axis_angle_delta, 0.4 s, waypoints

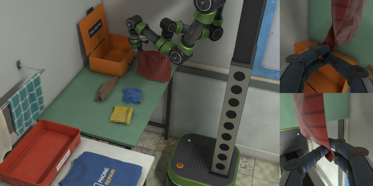R 329 -25 251, 2 -56 -83, 3 -83 56, 0, tips 0 -4 145, 12 5 147, -12 3 147. L 525 -17 252, 2 -62 -79, -3 78 -62, 0, tips 0 2 145, 12 -3 146, -12 -2 146. Base. Camera -161 1843 1401, 27 -75 -60, -94 -35 1

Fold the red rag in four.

right position: -0.1 0.6 0.0; rotation: -0.09 0.10 -0.99 1.8; thumb: 0.0 2.2 -1.2; index: 0.0 -1.7 -0.9; middle: 0.0 -1.8 -1.0
left position: -0.1 -0.1 0.0; rotation: 0.00 0.05 -1.00 2.1; thumb: 0.0 -2.0 -1.2; index: 0.0 1.7 -0.9; middle: 0.0 1.7 -0.9
base: 0.0 0.0 0.0
